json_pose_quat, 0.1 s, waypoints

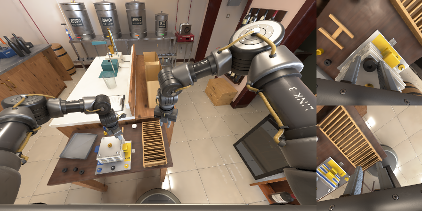R 465 -37 1121, 0 0 -100, -26 -97 0, 30. L 476 264 970, 0 0 -100, -75 -66 0, 36. Base. Head 0 46. Camera 131 0 1616, 70 0 -72, 0 -100 0
{"right": {"position": [0.465, -0.037, 1.121], "rotation": [0.000, 0.991, -0.131, -0.001], "gripper": 0.030}, "left": {"position": [0.476, 0.264, 0.970], "rotation": [0.000, -0.911, 0.413, -0.001], "gripper": 0.036}, "base": [0.000, 0.000, 0.000], "head": [0.001, 0.800]}

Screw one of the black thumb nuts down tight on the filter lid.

{"right": {"position": [0.464, -0.036, 1.121], "rotation": [-0.001, 0.990, -0.138, -0.002]}, "left": {"position": [0.476, 0.263, 0.971], "rotation": [0.000, -0.989, 0.146, 0.000]}, "head": [-0.014, 0.800]}
